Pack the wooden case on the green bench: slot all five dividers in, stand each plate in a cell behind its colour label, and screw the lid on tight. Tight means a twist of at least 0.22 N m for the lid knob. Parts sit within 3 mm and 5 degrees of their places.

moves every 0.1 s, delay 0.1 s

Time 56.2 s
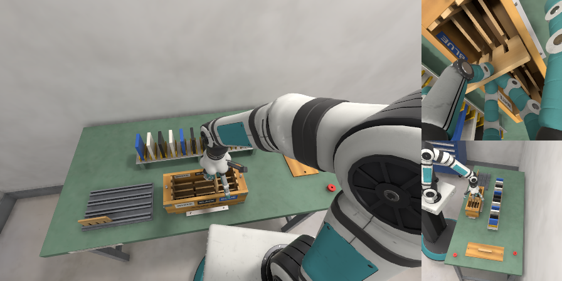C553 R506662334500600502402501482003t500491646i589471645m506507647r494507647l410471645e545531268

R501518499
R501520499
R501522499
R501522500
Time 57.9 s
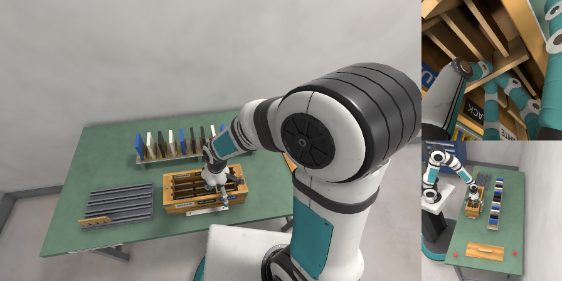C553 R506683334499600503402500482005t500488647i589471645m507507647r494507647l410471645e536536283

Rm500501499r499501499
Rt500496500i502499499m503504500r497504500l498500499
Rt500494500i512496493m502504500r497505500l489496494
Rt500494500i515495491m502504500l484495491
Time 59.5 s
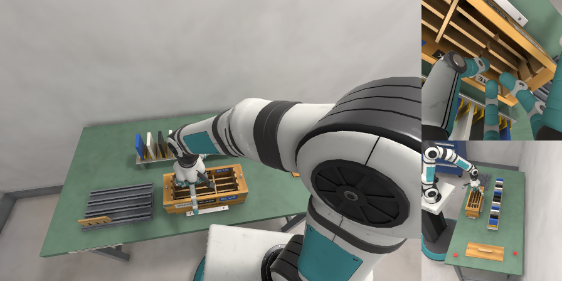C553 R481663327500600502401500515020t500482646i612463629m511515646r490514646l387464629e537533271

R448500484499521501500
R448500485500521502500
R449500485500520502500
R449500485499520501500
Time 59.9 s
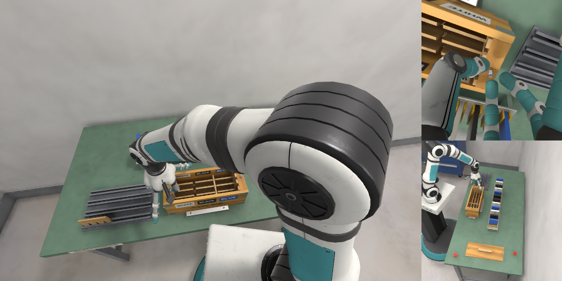C553 R459663320500600502411499545020t500482646i612463629m511515646r490514646l387464629e526536273

R448500485499520501500
R448499484499520501500
R449499484500520501500
R450499485500520501500
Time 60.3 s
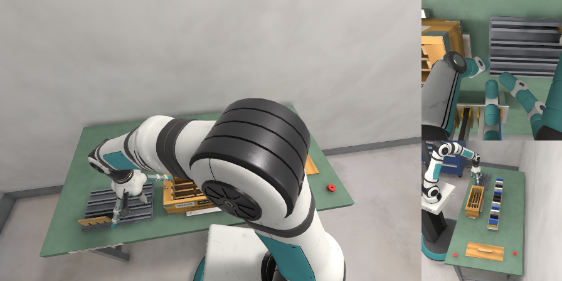C553 R436663313501600501429500570020t500482646i612463629m511515646r490514646l387464629e513542275

R449499485500520501500
R449499485499520501500
R449500485499520501500
R450501485500520501500
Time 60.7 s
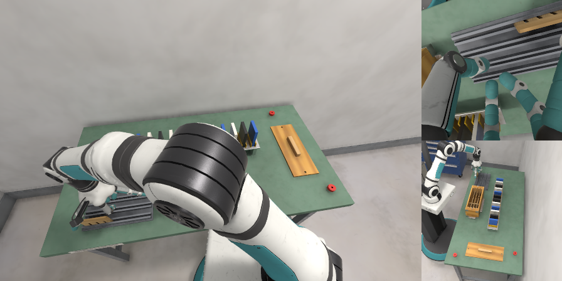C553 R413663306501600500453500588020t500482646i612463629m511515646r490514646l387464629e500551275

R451505485500519501500
R455513486500518501500
R469526491500513501500
R485536495500506501500
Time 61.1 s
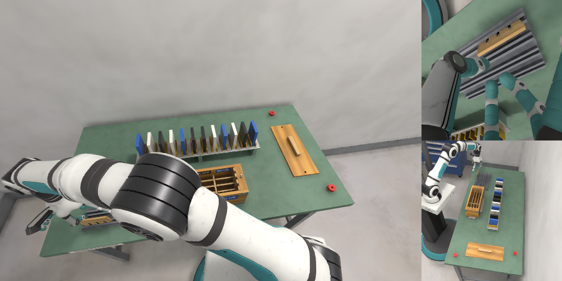C553 R393667300501600500480500598020t500482646i612463629m511515646r490514646l387464629e486565274

R496532498500502502500
R500523500
R502511500
hold
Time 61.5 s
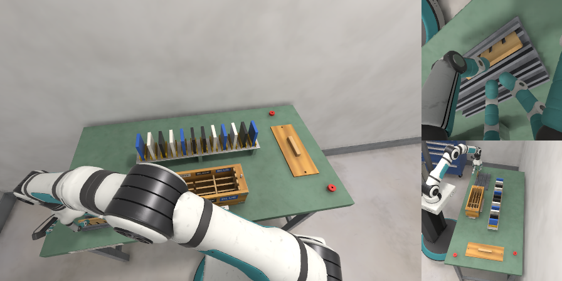C553 R390680299500600500483500599020t500482646i612463629m511515646r490514646l387464629e480573275

R501499500
hold
R501501500
R501506500
R501512500
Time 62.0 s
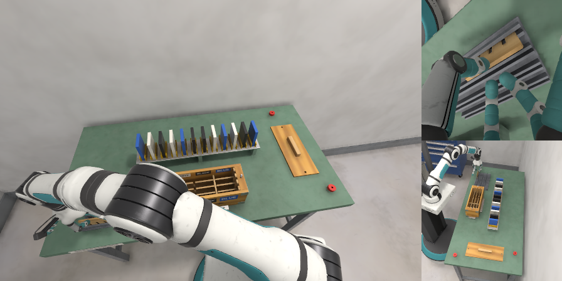C553 R390680299500600500483500599020t500482646i612463629m511515646r490514646l387464629e480574275

R501515500
R501514500500500500500t500501500r501499500
R502509500t500504500m498497500r503496500
R501504500
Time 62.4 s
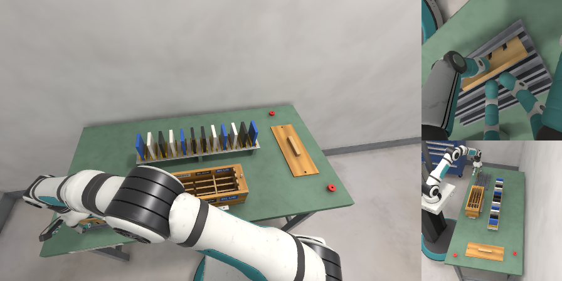C553 R390686299500600500483500599020t500482646i612463629m511515646r490514646l387464629e478577275

Rt500504500m498497500r503496500
Rt500504500m497497500r503496500
Rt500504500m497497500r503496500
Rt500504500m497497500r503496500
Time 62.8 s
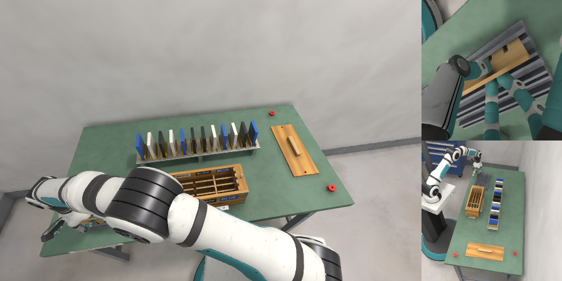C553 R390688299500600500483500599011t500487646i612463629m509512646r493510647l387464629e478577276

Rt500504500m497496500r504495501
Rt500499500m497496500r501499499
Rm496495499
Rt500502499m497496500r503496498
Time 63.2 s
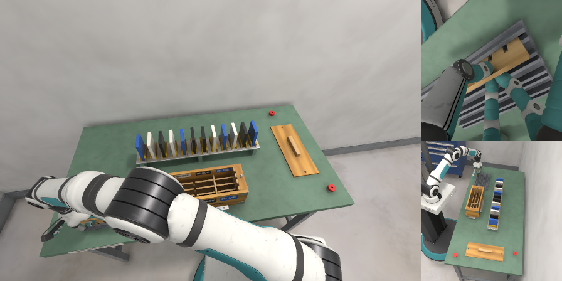C553 R390688299500600500483500599006t500489647i612463629m507509648r494508649l387464629e478577276

R502498499t500509496i498501502m495495496r507491496l501500501
R502490499t500515493i495502504m493491492r510487493l504501504
R502479500500499500500t500517490i494502505m491489489r512485489l507502506
R510466503500496500500i494502505l507502506
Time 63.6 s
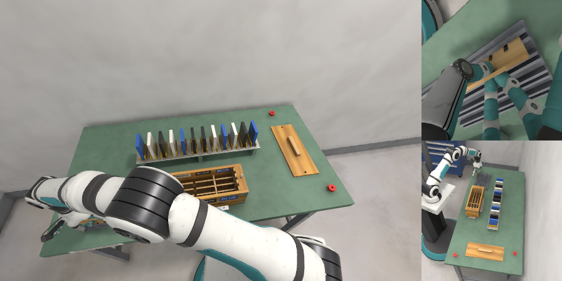C553 R390686299500600500483500599004t500489647i611464631m507507648r494507649l388464630e478576275

R521459506500491500500i494502505r512484490l506502505
R534463510500485500500i494502505m491489492l506502505
R545473514500480499500i494502504l506502505
R550479516500477499500i494502504r511484489
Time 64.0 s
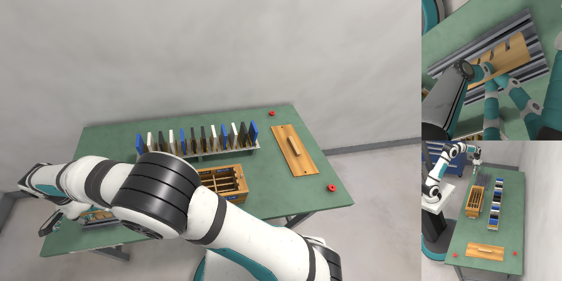C553 R398671302499600500470500595003t500490647i603467637m506507646r495507649l396466637e487563275

R551481516500476499500i494502504
R550481515500476500500i493502504m491490492r511484488
R551481515500476499500
R551481515500476499500
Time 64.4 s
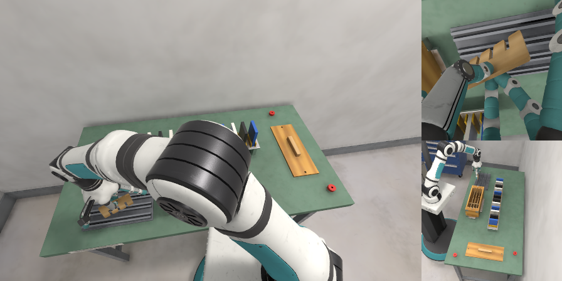C553 R420663309499600500438499579002t500490647i596469642m507507647r495506650l400468640e503549275

R551481515500477499500i497501501
R551480516500477499500
R551480516500476499500i497501501r511483488
R550481515500476499500
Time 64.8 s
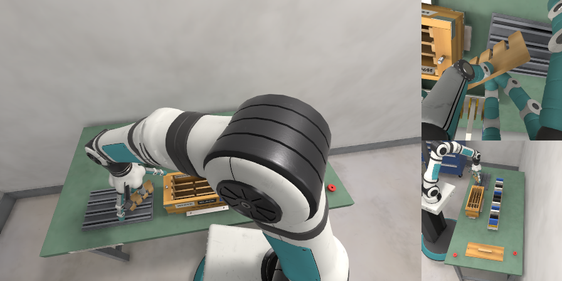C553 R442654316499600500415499552002t500490647i591470644m507507647r495506649l400468640e519539274

R550481515500477499500
R551480516500477499500
R551481516500476499500
R551485516500476499500
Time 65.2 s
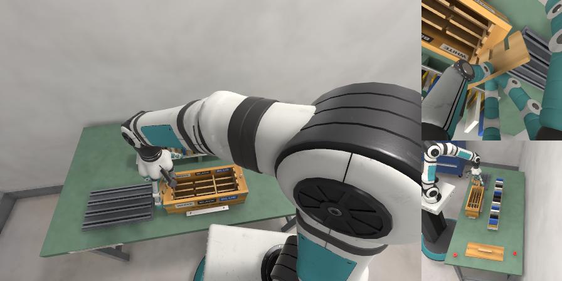C553 R463646323499600500402499519002t500490647i590471645m506507647r495506649l400468640e534533269

R549492515500477499500
R537512511500483499500m492491493r512482487
R522530507500490499500
R509533503
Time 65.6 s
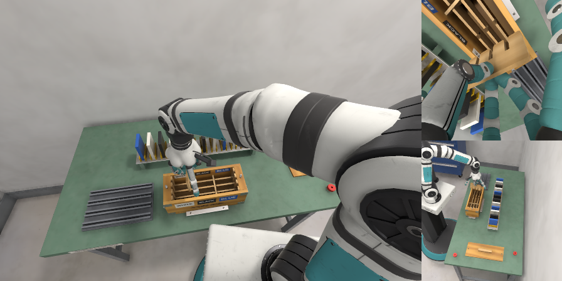C553 R482645329499600499401499486002t500490647i590471645m507507647r495506649l400468640e543531265

R503524501
R502512499
hold
R501499499
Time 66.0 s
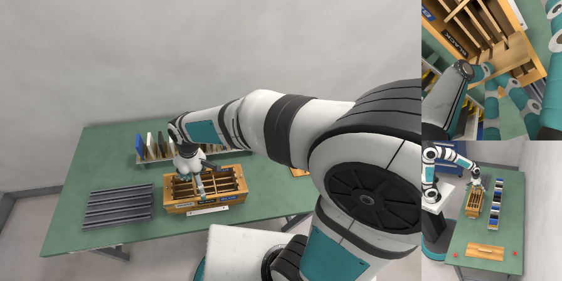C553 R485656330500600499401500483002t500490647i590471645m507507647r495506649l400468640e540532269

hold
R500499500
R500499501500500502500
R500500503500500504500t501515491m492492494r512481486
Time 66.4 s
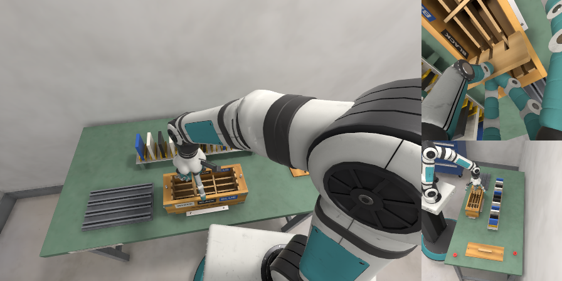C553 R485656330500600499401500483002t500490647i590471645m507507647r495506649l400468640e539532270

R501500503499500505500
R500500503499500504500
R500502501
R501505500500500501500
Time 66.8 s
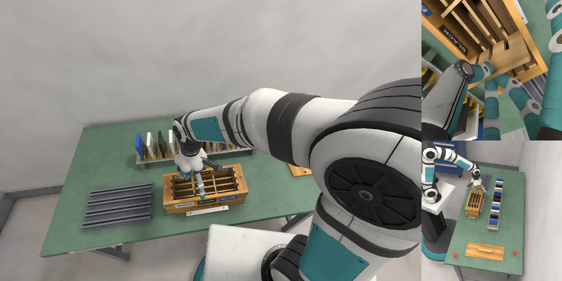C553 R484656332494600498402494483003t500490647i590471645m507507647r495506649l400468640e540532270

R501506500
R501506501
R501506498504500501500
R502505495507500501500
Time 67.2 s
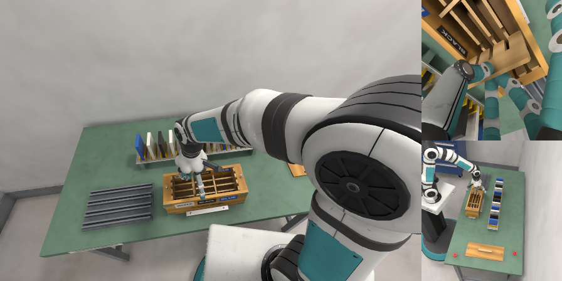C553 R484659332493600498402493483003t500490647i590471645m507507647r495506649l400468640e539533272

R502504494508500501500t501515491m493492494r513480485
R501504495507500501500
R501502496504500501500
hold
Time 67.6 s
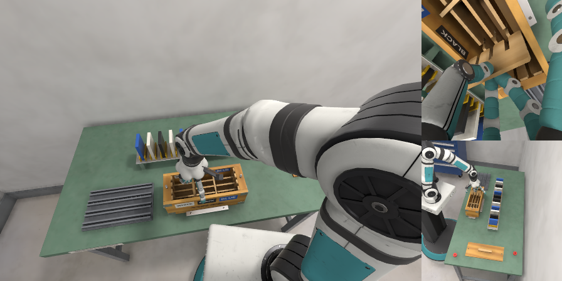C553 R484662331492599509402493482003t500490647i590471645m507507647r495506649l400468640e541532268

hold
hold
R501506500
R501513499
R501519499
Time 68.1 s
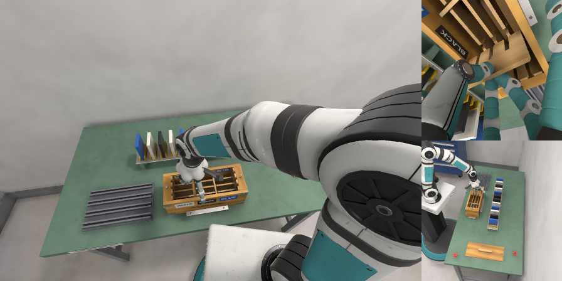C553 R484663330491599510402493482003t500490647i590471645m507507647r495506649l400468640e540532268

R501521499t501515491m494493495
R501521500
R501521500
R501522499t501515491r513479484
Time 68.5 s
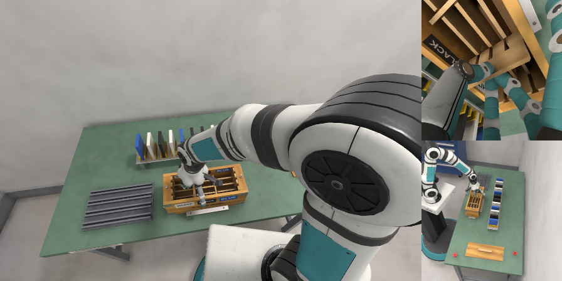C553 R484672330492599510402493482003t500490647i590471645m507507647r495506649l400468640e536534274

R501522499
R501519499
R502515499
R502509499t501515491
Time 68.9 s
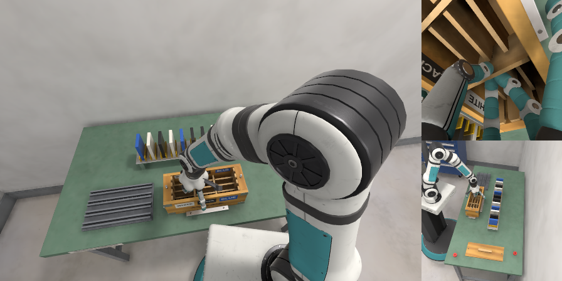C553 R484681330491599510402493482003t500490647i590471645m507507647r495506649l400468640e530537280

R501503499t500516490m490489491r511486490
hold
R501503499500499500500
hold
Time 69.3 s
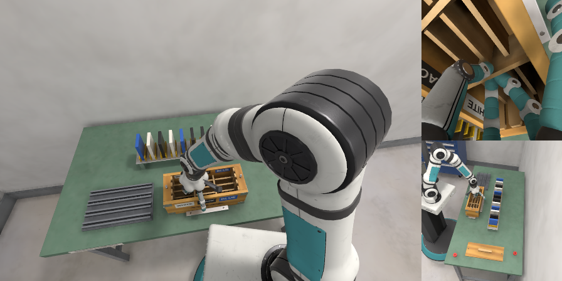C553 R484683330491599510402493482002t500490647i590471645m507507647r495506649l400468640e529537281

hold
R501502499t500512493m493492494r508489493
R501501499t500504498m498497498r503496498
R501500499t500499500m500501500r500500499
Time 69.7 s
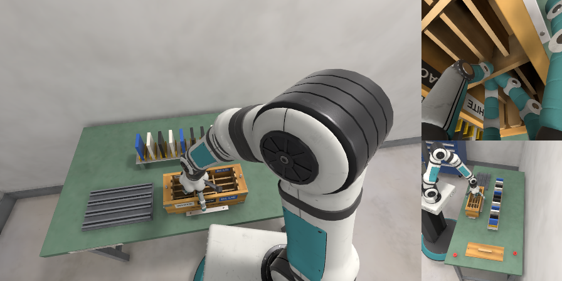C553 R484683330491599510402493481002t500490647i590471645m507507647r495506649l400468640e529537281

R501499500m500501500r499501498
R501499500t500499500m500501500r499501498
Rm501500499r500501498
Rt500497500m502502500r499502499
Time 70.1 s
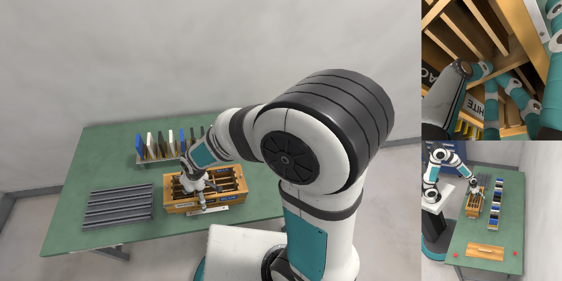C553 R484683330491599510402493481007t500488647i590471645m508508647r493508649l400468640e530537280

Rt500493499i508498496m503505499r496506499l496499497
Rt500492499i513496493m502504500l493498494
R501499499t500496500i513496492l490497492
Rt500501500i513496491m500502500r499502500l491497493
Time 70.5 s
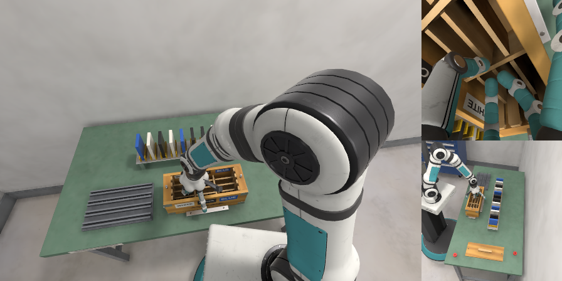C553 R484683330491599510402493481018t500481646i599468640m510512647r490513647l397467637e530537280

Ri511496491l493498494
R501494499
R501485500i505498495l498499498
R500472500l496499496
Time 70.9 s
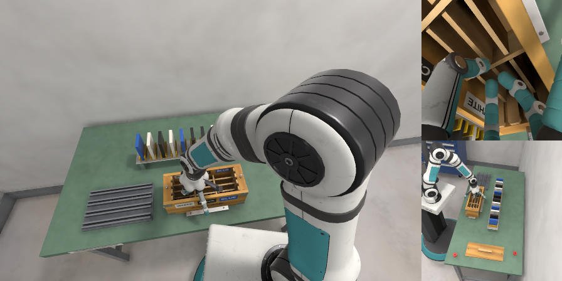C553 R484681330491599510402493481018t500483647i610464631m510513646r490514647l390465632e530537280

R500459501i502499499
R496455508499500500500l497499497
R490460520498501499500
R483472533498501498500t500496500m502503500r498503499
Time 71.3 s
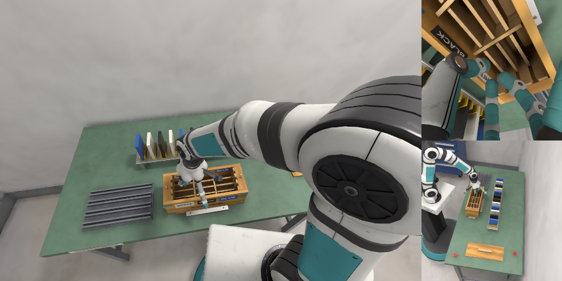C553 R483664333491599509402493482018t500483646i613463629m510513646r490514647l389464631e538533272

R478484541498500497500t500495500m503504500r497504499
R476492545498500498500m503504500
R477494545498500498500
R477494545498500498500t500499500
